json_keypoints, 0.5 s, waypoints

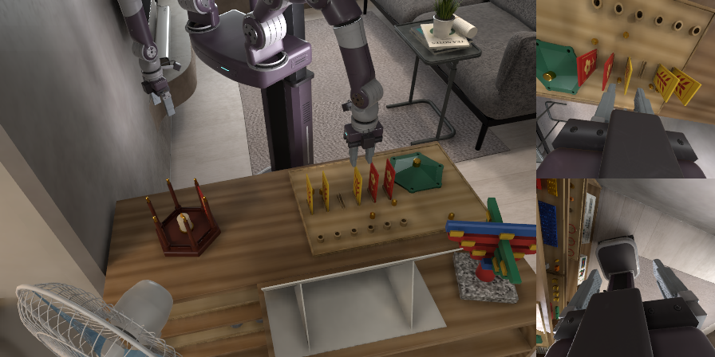R 329 -117 170, 0 -1 -100, 0 -100 1, 94. L 59 582 175, 0 -1 -100, 88 -47 1, 36. Base. Camera 769 1152 996, -40 -60 -70, -77 63 -10
{"right": {"points": [328.5, -116.7, 289.9, 328.7, -60.4, 169.5, 328.8, -174.4, 170.3]}, "left": {"points": [58.4, 583.1, 295.4, 83.2, 568.9, 175.5, 34.1, 595.3, 175.2]}, "base": [0.0, 0.0, 0.000]}

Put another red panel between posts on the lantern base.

{"right": {"points": [329.0, -115.9, 290.3, 329.2, -59.6, 170.0, 329.1, -173.6, 170.7]}, "left": {"points": [21.0, 606.4, 247.6, 44.7, 592.9, 127.5, -3.8, 620.4, 127.7]}, "base": [-0.4, -0.3, 0.000]}
